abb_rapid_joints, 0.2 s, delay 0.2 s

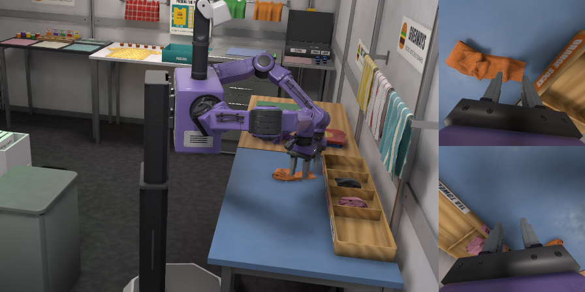R joints 125 61 52 124 -54 -90 33, 415 -233 947, 0 -1 -100, -77 64 0, 38. L joints 110 5 43 73 -30 -69 -19, 551 54 860, -6 -1 -100, 99 11 -6, 40. Torso joints 744. Base. Camera -108 -1856 1709, 13 92 -37, 99 -11 6
T_ROB_R: MoveAbsJ [124.9,60.8,51.6,124.4,-53.6,-90.1,33.4], vmax, fine, tool0;
T_ROB_R: g_MoveTo 38.1;
T_ROB_L: MoveAbsJ [109.7,5.4,42.6,73.4,-30.0,-69.1,-18.8], vmax, fine, tool0;
T_ROB_L: g_MoveTo 40.4;
Set_torso [743.7];
Set_base [0.0,0.0,0.0];

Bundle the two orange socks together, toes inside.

T_ROB_L: MoveAbsJ [108.1,5.0,41.8,73.0,-31.6,-66.9,-19.7], vmax, fine, tool0;
T_ROB_L: g_MoveTo 43.4;
